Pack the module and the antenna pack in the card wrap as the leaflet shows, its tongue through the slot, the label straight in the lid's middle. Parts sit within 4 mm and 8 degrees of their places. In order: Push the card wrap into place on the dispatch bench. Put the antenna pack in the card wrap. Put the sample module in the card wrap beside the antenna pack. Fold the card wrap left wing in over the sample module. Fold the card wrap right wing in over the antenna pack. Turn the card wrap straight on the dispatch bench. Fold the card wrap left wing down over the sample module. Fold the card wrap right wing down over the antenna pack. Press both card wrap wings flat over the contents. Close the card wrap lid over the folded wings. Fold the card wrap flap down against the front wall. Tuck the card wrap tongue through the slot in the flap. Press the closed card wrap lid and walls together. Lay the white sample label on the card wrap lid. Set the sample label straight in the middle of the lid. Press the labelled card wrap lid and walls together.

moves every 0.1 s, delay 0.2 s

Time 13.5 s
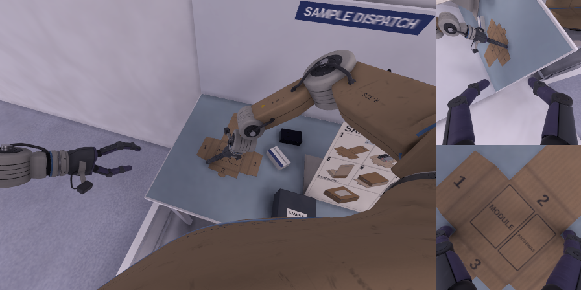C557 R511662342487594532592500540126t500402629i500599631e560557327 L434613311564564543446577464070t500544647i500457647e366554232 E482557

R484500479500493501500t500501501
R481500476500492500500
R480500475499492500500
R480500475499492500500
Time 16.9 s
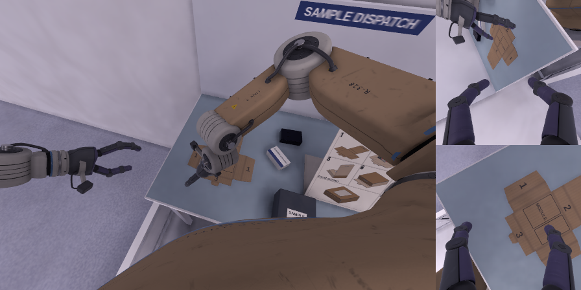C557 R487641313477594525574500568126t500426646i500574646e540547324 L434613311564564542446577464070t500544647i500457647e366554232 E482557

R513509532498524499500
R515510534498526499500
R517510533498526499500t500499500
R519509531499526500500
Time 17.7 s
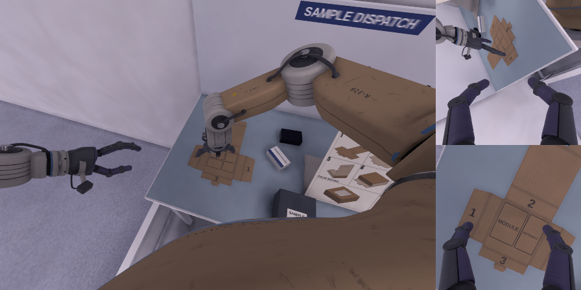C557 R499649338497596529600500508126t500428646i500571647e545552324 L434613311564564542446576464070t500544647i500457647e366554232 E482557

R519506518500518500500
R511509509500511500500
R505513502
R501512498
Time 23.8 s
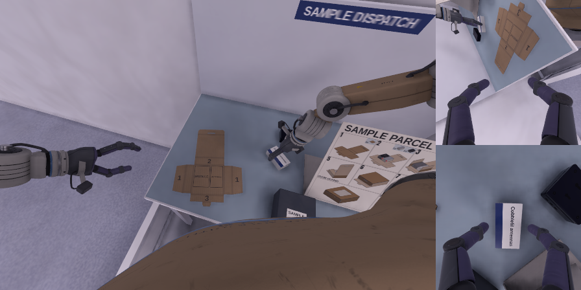C557 R563651337492599515589500546070t500456646i500543647e610546315 L433613311564564542446576464070t500544647i500457647e365554232 E482557

Rt500501500i500498500
R500500499t500507499i500490499
Rt500503500i500498500
Rt500507499i500491499
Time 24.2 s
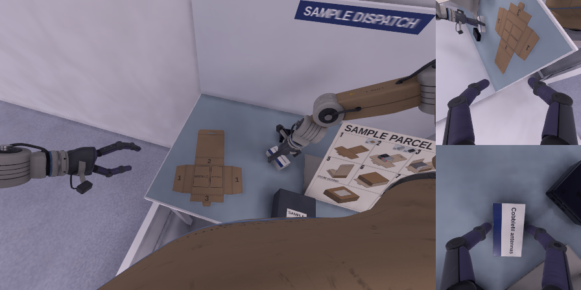C557 R563656337492599515589500546059t500462646i500538647e608549315 L433613311564564542446576464070t500544647i500457647e365554232 E482557

Rt500504500i500496500
Rt500511500i500488500
Rt500506499i500491498
Rt500514496i500478493
Rt500522492i500466486
Rt500524492i500466487
Rt500525491i500465486
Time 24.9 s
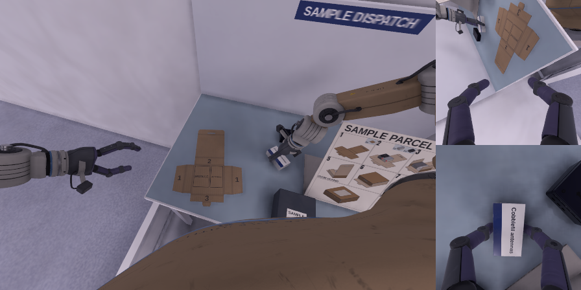C557 R563656337492599515589500546044t500469646i500530646e608549315 L433613311564564542446576464070t500544647i500457647e365554232 E482557

Rt500525492
Rt500524492
hold
R497492498
R491481496
R480472493500503500500
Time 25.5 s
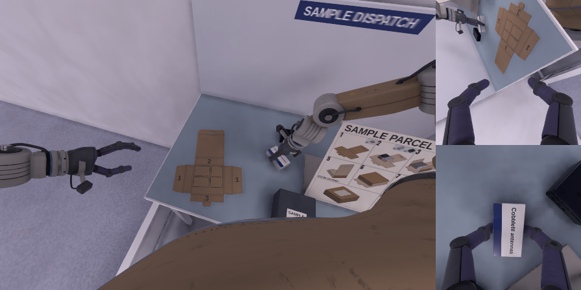C557 R563656336492599515589500546043t500470645i500529646e608549315 L433613311564564542446576464070t500544647i500457647e365554232 E482557

R469469490500507500500
R461472488500510499500
R456477486500510499500
R454483485499510500500e448493523
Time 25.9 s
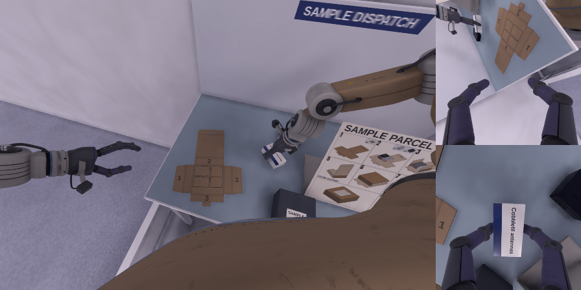C557 R553645334492598516592500540042t500470645i500529646e605545318 L433613311564564542446576464070t500544647i500457647e365554232 E482557

R453488485499510500500e444496520
R454492485500511499500e440501515
R453496484500511499500e439504510
R452499484500510500500e441503505
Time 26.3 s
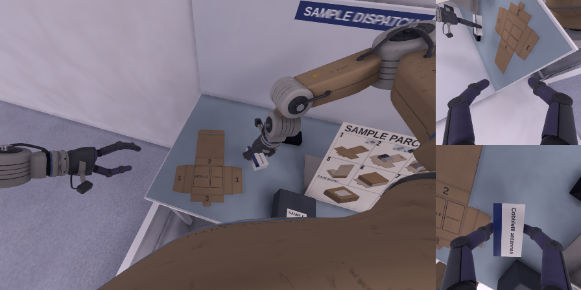C557 R534639328495599516596500526042t500470645i500529646e585543327 L434614311564564542446576464070t500544647i500457647e366554232 E482557

R453503484500510500500e438499499
R454508484500510500500e441503494
R456513485501510501500e448511489
R463518487501509501500
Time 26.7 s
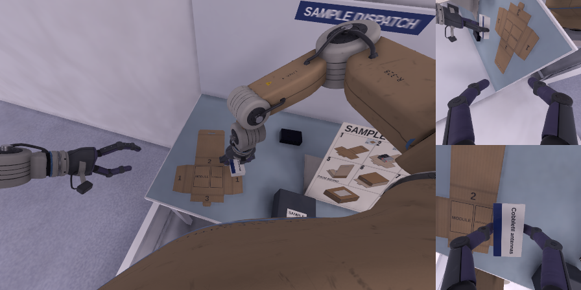C557 R514640321499599517599499512042t500470645i500529646e560544329 L434614311564564542446576464070t500544647i500457647e366554232 E482557

R473521491501508501500
R485518494500506501500
R494510496
R499503498
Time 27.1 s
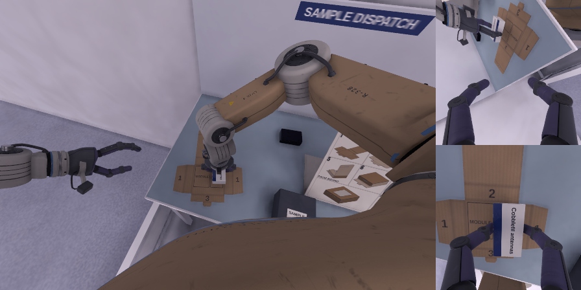C557 R500648317501598517600500499042t500470645i500529646e542550324 L434614311564564543446577464070t500544647i500457647e366554232 E482557

hold
hold
hold
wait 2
R503498500
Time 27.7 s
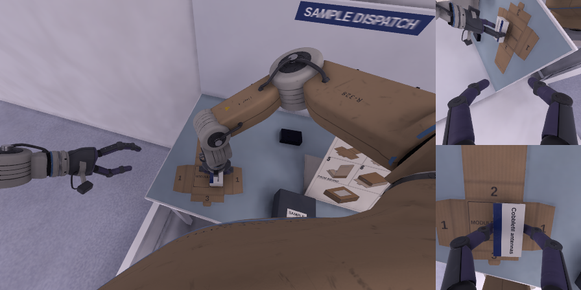C557 R499650316500599517600500498042t500470645i500529646e540553322 L434614311564564542446577464070t500544647i500457647e366554232 E482557

hold
hold
hold
R501506500500501500500
R501511501
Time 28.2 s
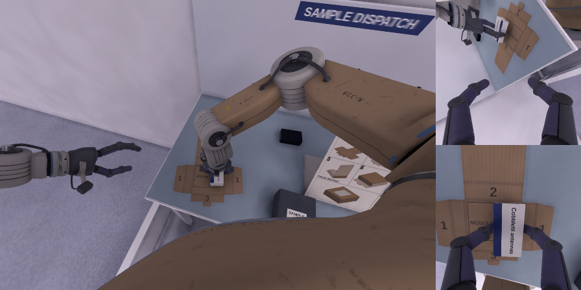C557 R499650316500599517600500498042t500470645i500529646e540553323 L434614311564564542446577464070t500544647i500457647e366554232 E482557

R501512500
R501508500
R501505500
R501503499t500518495i500473491
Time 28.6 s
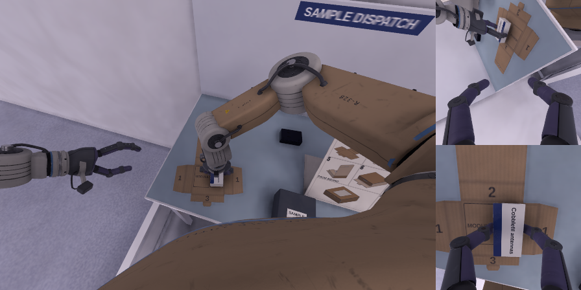C557 R499654317501599517600500497042t500470645i500529646e540555322 L434614311564564542446577464070t500544647i500457647e366554232 E482557

Rt500506499i500490498
R501499499t500499500i500501500
Rt500497500i500503500
Rt500496500i500504500
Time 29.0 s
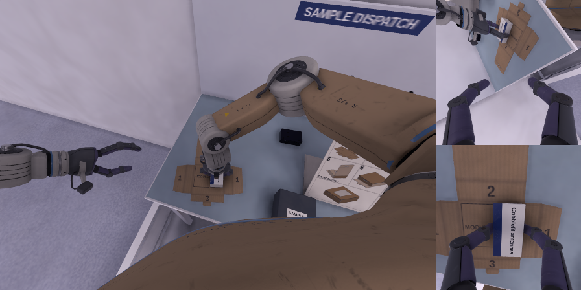C557 R499656317500599517600500497044t500470646i500530646e540557321 L434614311564564542446577464070t500544647i500457647e366554232 E482557

Rt500492500i500508500
hold
Rt500496500i500504500
hold
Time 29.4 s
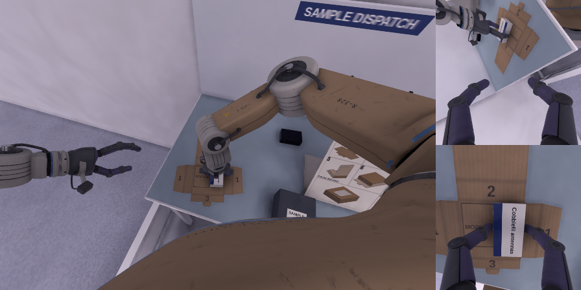C557 R499656317500599517600500497054t500464646i500535646e540557321 L434614311564564542446577464070t500544647i500457647e366554232 E482557

hold
R509487504t500494500i500506500
R518475509499501500500t500482500i500518500
R529470515497502501500t500476500i500524500
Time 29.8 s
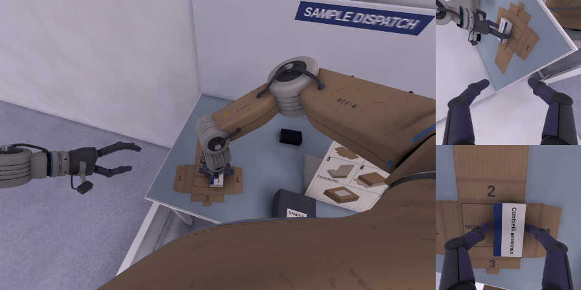C557 R499656317500599517600500497062t500460646i500539646e540557321 L434614311564564542446577464070t500544647i500457647e366554232 E482557

R537472519496502501500t500483500
R543476522495503501500
R544480523494503501500i500503500
R546484524494503501500
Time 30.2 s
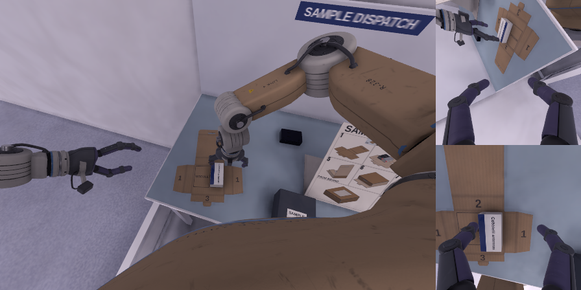C557 R511644324499599513600501494109t500436646i500562647e553548327 L434614311564564542446577464070t500544647i500457647e366554232 E482557

R546488524494503500500
R546491525494503500500
R547492525494503501500
R547494525495503501500
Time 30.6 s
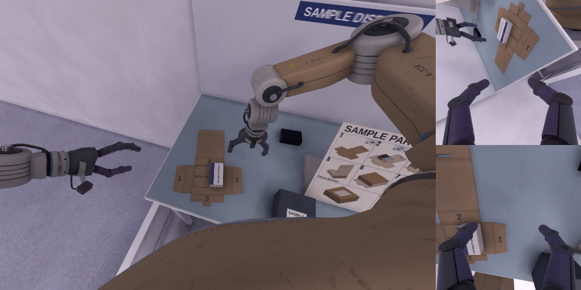C557 R530639334499600505599502490112t500436646i500564647e574542329 L434614311564564542446577464070t500544647i500457647e366554232 E482557

R548495525495503500500
R546497525495503500500
R546499525495503500500e513495495
R546501524495503500500
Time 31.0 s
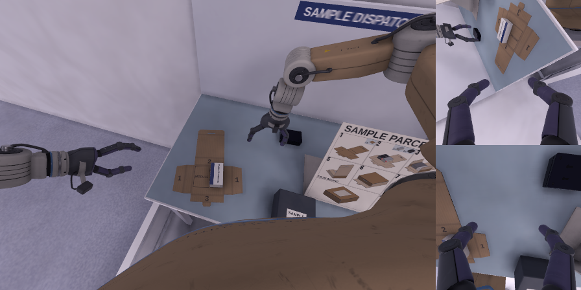C557 R549636345498600497599502485112t500436646i500564647e590539326 L433614311564564542446576464070t500544647i500457647e365554232 E482557

R547502525495502500500
R547506524495502500500
R544510523495503500500
R537513519496503500500
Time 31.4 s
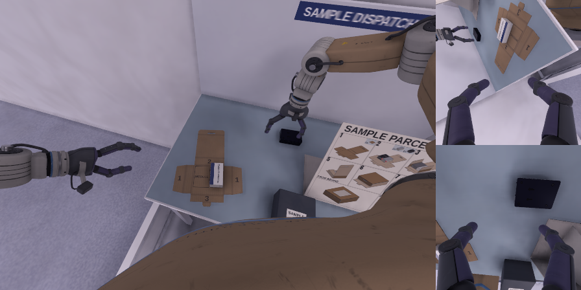C557 R568638356497599489598501482112t500436646i500564647e595538324 L433614311564564543446576464070t500544647i500457647e365554232 E482557

R527514514497502500500
R516509508
R507503503
R502500500
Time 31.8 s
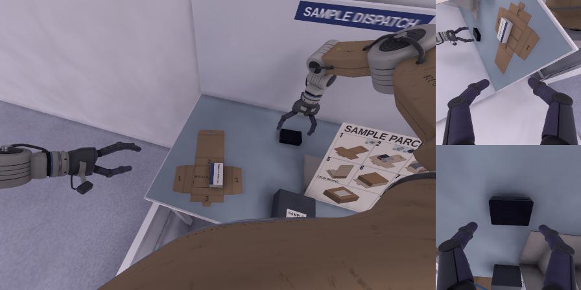C557 R582644363495598482598501478112t500436646i500564647e587545326 L433614310563565542446576464070t500544647i500457647e365554232 E482557

hold
hold
hold
hold
hold
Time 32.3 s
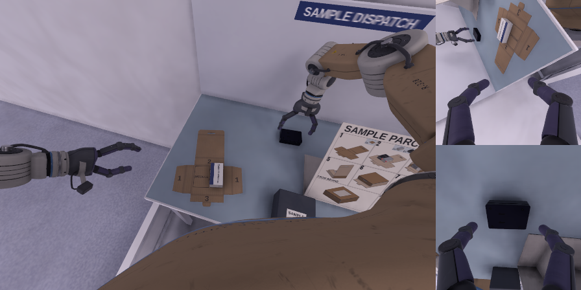C557 R583644364496598483598500478112t500436646i500564647e584547326 L433614310564564542446576464070t500544647i500457647e365554232 E482557

R499498496
R498498496
hold
hold
hold
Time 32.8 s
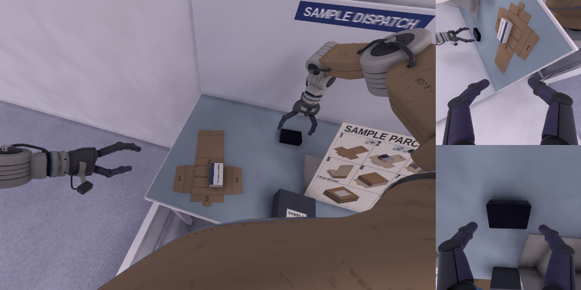C557 R583644364496598483598500478112t500436646i500564647e585547326 L433614310564564542446576464070t500544647i500457647e365554232 E482557

R501509497500497500500
R501519497500495500500
R500523497500496500500
R500519498t500507500i500495500
R500515498
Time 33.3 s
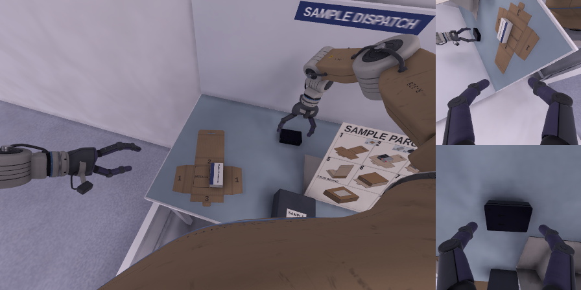C557 R583649364496598483598500482112t500436646i500564647e582551326 L433614311564564542446576464070t500544647i500457647e365554232 E482557

R500510498i500495500
R500505498i500496500
hold
Rt500498500i500496500
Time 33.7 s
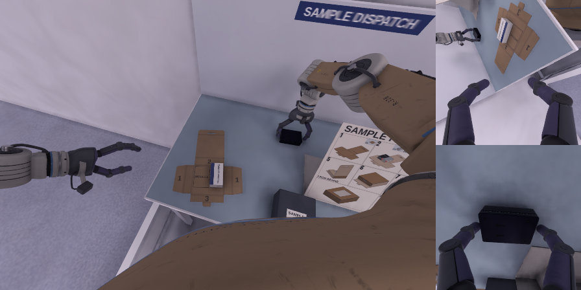C557 R583656363497598482599500483100t500442646i500559647e577558325 L434614310564564542446576464070t500544647i500457647e365554232 E482557

Rt500505501i500488501
Rt500509500i500490500
Rt500511500i500489500
Rt500503500i500493500
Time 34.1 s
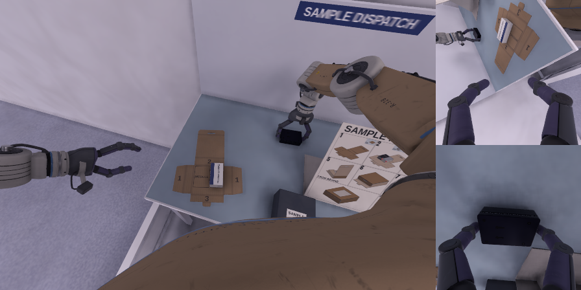C557 R583657364497598483599500483094t500443646i500553647e577559325 L433614310564564542446576464070t500544647i500457647e365554232 E482557

Rt500511501i500477499
Rt500522499i500463494
Rt500525498i500461493
Rt500530497i500460492
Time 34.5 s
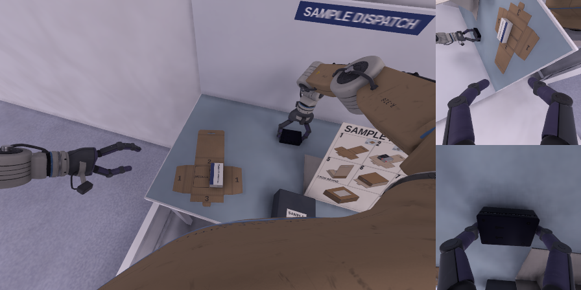C557 R583657364497598483599500483087t500446646i500549647e577559325 L433614310564564542446576464070t500544647i500457647e365554232 E482557

hold
Rt500529497
Ri500459492
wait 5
R492487492500502499500
R481475487500505499500
R468469483501510500500
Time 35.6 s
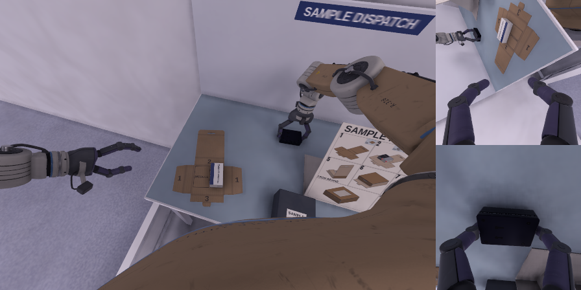C557 R583656363497598483599500483085t500447646i500549647e577559325 L433614310564564542446576464070t500544647i500457647e365554232 E482557

R461471479501515499500
R455474477502518499500
R453480476501519500500
R451484476500520500500
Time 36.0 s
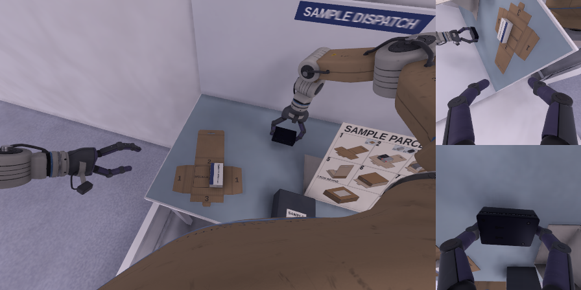C557 R569645357496599485594499467085t500447646i500549647e589547325 L433614310564564542446576464070t500544647i500457647e365554232 E482557

R452487476500520500500
R452489476500519500500e488500504
R452491475500519500500e482501506
R451493476500519501500
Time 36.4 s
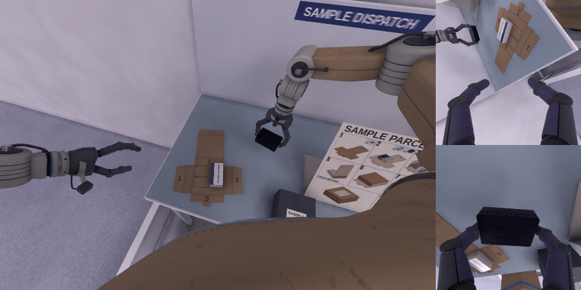C557 R549640347493599489581499441085t500447646i500549647e592546324 L433614311564564542446576464070t500544647i500457647e365554232 E482557

R452495476500520501500
R451497475500520501500
R451498475500519501500
R451500475500519501500
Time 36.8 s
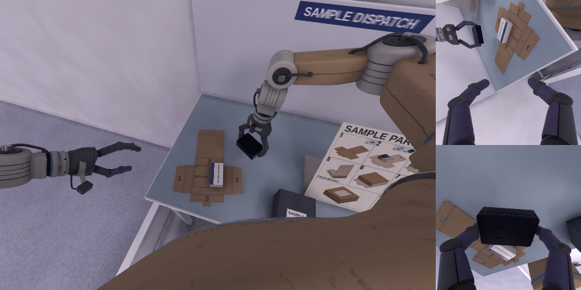C557 R529638337490599492562500421085t500447646i500549647e584547327 L434614311564564542446576464070t500544647i500457647e366554232 E482557

R452502476500520501500
R452504476500520502500
R453507476499519502500
R455512477499519502500
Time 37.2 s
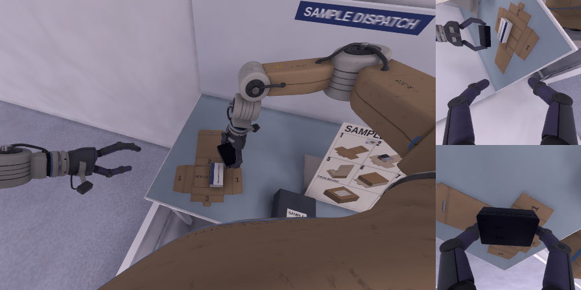C557 R508638328487599495537501407085t500447646i500549647e569552328 L434614311564564542446576464070t500544647i500457647e366554232 E482557

R457516478500519502500
R466519482500516502500
R475520487500513502500
R488513493500508501500
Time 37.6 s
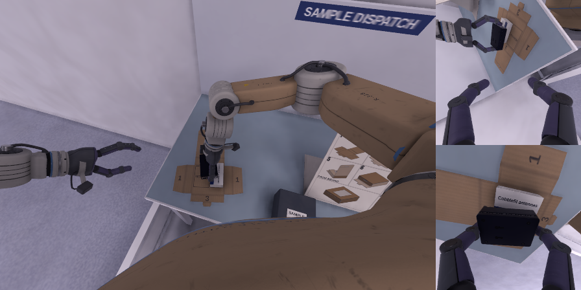C557 R489645318484599498511500401085t500447646i500549647e553559325 L434614311564564542446576464070t500544647i500457647e366554232 E482557

R496506497500504501500
hold
hold
R501498499
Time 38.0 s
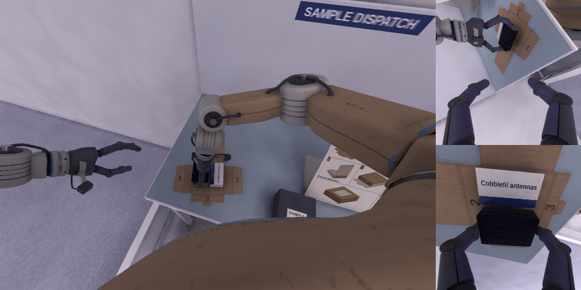C557 R484650316483599499501499400085t500447646i500549647e546564321 L434614311564564542446576464070t500544647i500457647e366554232 E482557

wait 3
R502498500
R503499501
hold
hold
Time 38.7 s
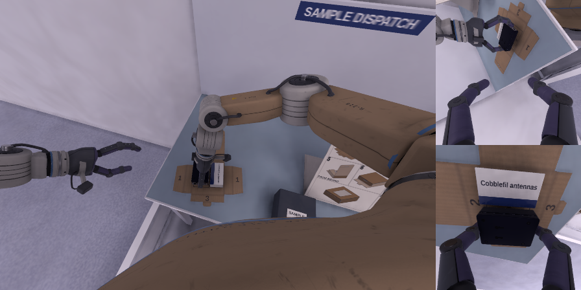C557 R484650316482598500501500400085t500447646i500549647e546564321 L434614311564564542446577464070t500544647i500457647e366554232 E482557

hold
R501505499
R501511499
R502512499
